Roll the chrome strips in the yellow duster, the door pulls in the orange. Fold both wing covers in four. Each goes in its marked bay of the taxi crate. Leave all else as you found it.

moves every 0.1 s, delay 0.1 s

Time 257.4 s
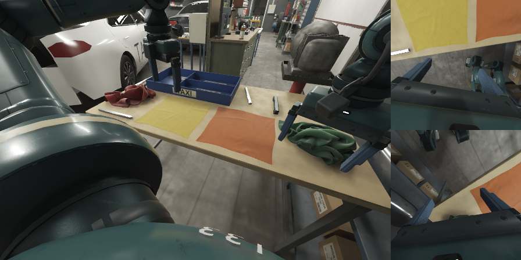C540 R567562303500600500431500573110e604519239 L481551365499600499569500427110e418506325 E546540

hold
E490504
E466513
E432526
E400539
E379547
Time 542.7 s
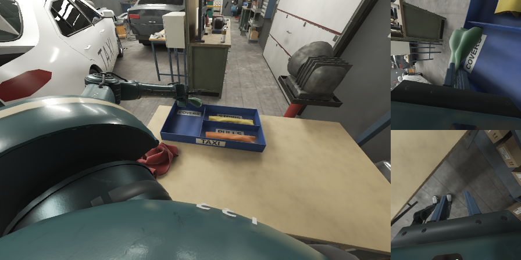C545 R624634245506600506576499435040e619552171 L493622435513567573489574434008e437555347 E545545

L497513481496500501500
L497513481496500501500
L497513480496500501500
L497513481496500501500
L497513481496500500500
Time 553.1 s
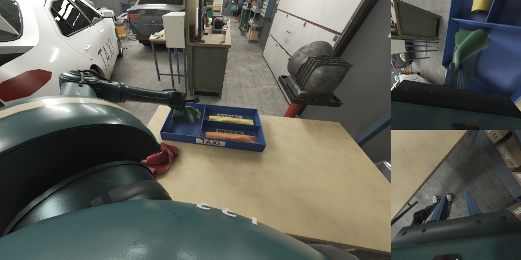C545 R624634245506600506576499435040e619552171 L490622416512569571488572432007e426551342 E545545

hold
hold
hold
hold
hold
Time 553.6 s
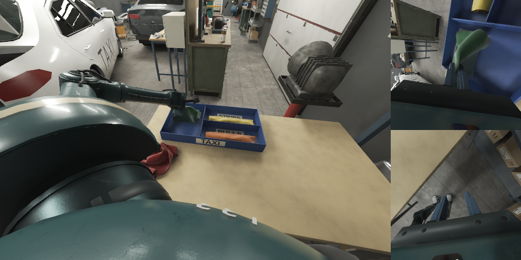C545 R624634245506600506576499435040e619552171 L490622416512569571488572432007e426551342 E545545

hold
hold
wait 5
L500502498
L500505497
L499507494
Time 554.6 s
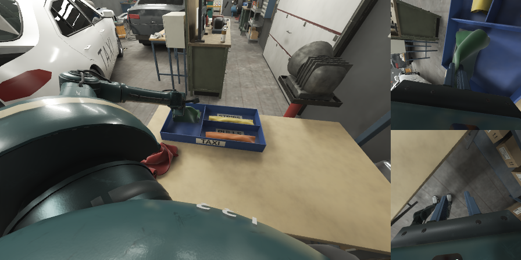C545 R624634245506600506576499435040e619552171 L490623416512569571488572432007e426551342 E545545

L499509492
L498511491499501500500
L498512491
L498513490
L499513489499500500500
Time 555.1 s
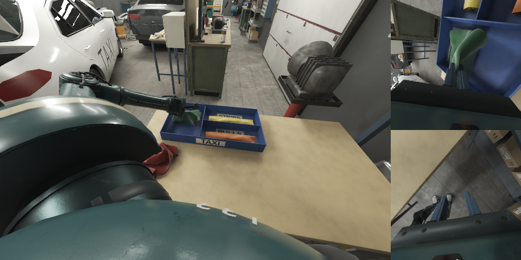C545 R624634245506600506576499435040e619552171 L489628411512570570487571431007e425552341 E545545

L499513489
L498514489499500500500
L498513489499500500500
L498513489498500500500
L499513490
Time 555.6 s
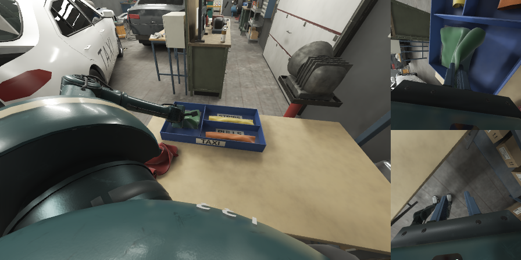C545 R624634245506600506576499435040e619552171 L488636405512571569488570430007e425554341 E545545

L499513489498500501500
L498512490
L498510492499500500500
L499508493
L500505495499500500500
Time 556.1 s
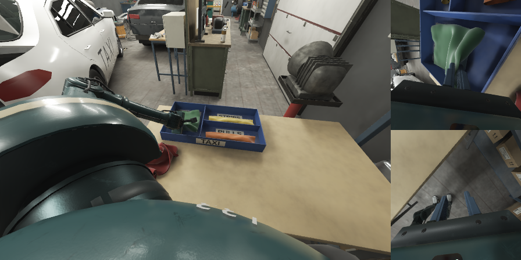C545 R624634245506600506576499435040e619552171 L487642400512573568487569428007e425555341 E545545

hold
L500501500
hold
hold
hold
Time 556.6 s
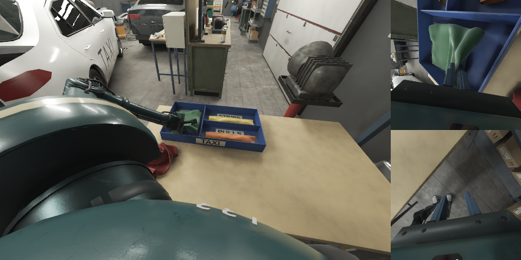C545 R624634245506600506576499435040e619552171 L487643400512573567487568428007e426556341 E545545

hold
hold
L500501499499500500500
L499504495496500501500
L498508491492500501500
L498510489491500501500
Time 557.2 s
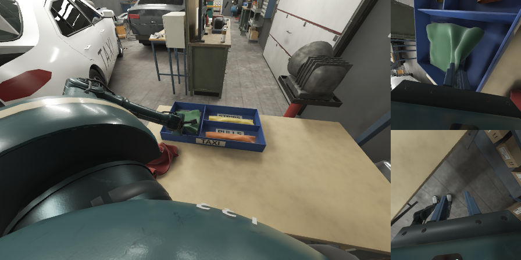C545 R624634245506600506576499435040e619552171 L486644397511577563487564424007e426556341 E545545

L498509489491500502500
L499506492
hold
L499501499499500500500
hold
